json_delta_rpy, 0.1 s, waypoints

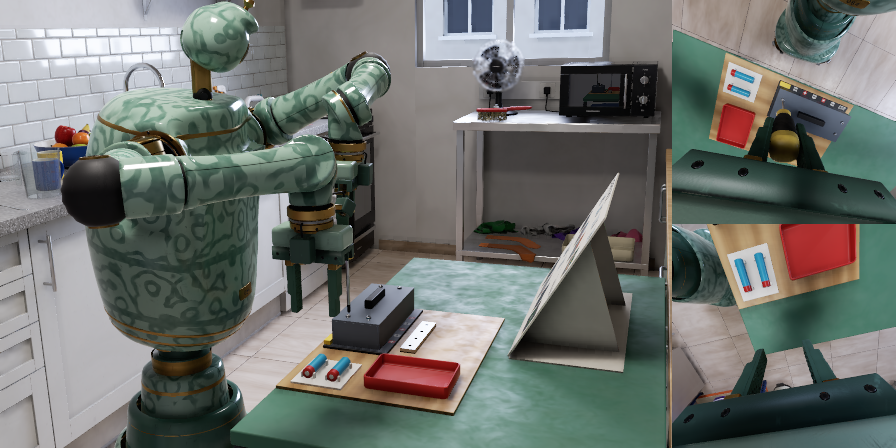R 417 -338 177, 0 1 -100, 99 -11 0, 50. L 392 -79 233, -4 -1 -100, -5 100 -1, 29. Base. Camera 768 -1375 568, -28 93 -24, 96 28 -3

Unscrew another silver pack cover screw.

{"right": {"position": {"x": 0.1, "y": 0.7, "z": 0.2}, "rotation": {"roll": 0.6, "pitch": -0.1, "yaw": 0.1}}, "left": {"position": {"x": -0.3, "y": -0.3, "z": -4.5}, "rotation": {"roll": 0.0, "pitch": -0.1, "yaw": 1.0}, "grip": 0.17}, "base": {"forward": 0.1, "left": -0.1, "turn_left": 0.0}}
